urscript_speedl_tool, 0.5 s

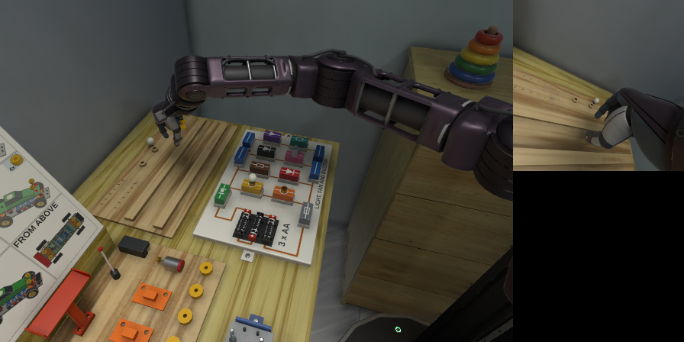R -187 449 567, 0 100 0, -75 0 66, 15, tips 13 20 105, 13 59 106, 5 36 63, -8 34 56, -18 33 50. Base. Camera 568, 1 70 72, 100 -2 0

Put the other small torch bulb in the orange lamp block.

speedl(in_tool([0.001, 0.000, 0.000, 0.00, 0.00, 0.00]), a=5)
rq_move(208)
set_thumb([0.000, 0.000, 0.000])
set_index([0.000, 0.000, 0.000])
set_middle([0.000, 0.000, 0.000])
set_ring([0.000, 0.000, 0.000])
set_little([0.000, 0.000, 0.000])
set_base([0.106, -0.140, 0.115])
